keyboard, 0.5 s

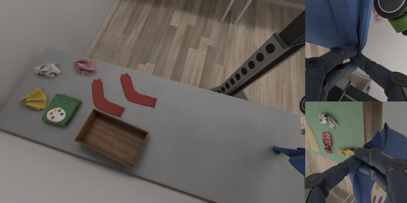R 812 525 -182, 59 79 -17, -76 61 23, 0, tips 0 -3 143, 12 6 146, -12 9 147. L 934 525 212, -82 52 24, -50 -85 15, 0, tips 0 5 144, 12 -7 147, -12 -4 146. Base. Camera 1835, 1 94 34, 100 -1 0

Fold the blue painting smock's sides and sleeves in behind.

R> a43 f43 w16 j2 L> a43 f42 w16 k1 l3
